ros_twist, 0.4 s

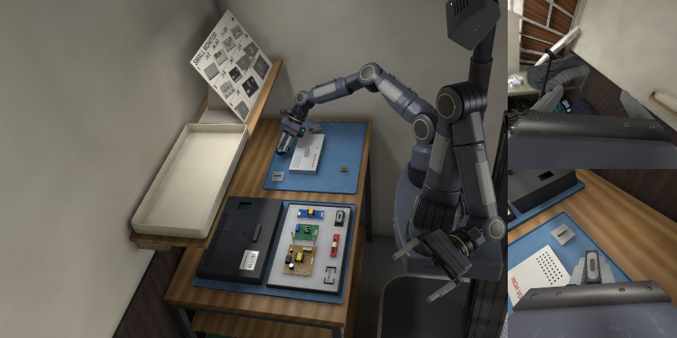R 655 -370 56, 42 57 -71, 81 -59 0, 23. L 116 467 372, 73 68 -7, 66 -67 35, 110. Base. Camera 140 1203 1370, 30 -70 -65, -95 -25 -17

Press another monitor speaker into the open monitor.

right_twist: {linear: {x: -0.005, y: 0.006, z: 0.009}, angular: {x: 0.00, y: 0.00, z: 0.00}}
right_gripper: {position: 0.000}
left_twist: {linear: {x: 0.000, y: 0.000, z: 0.000}, angular: {x: 0.00, y: 0.00, z: 0.00}}
left_gripper: {position: 0.110}
cmd_vel: {linear: {x: 0.000, y: 0.000}, angular: {z: 0.000}}
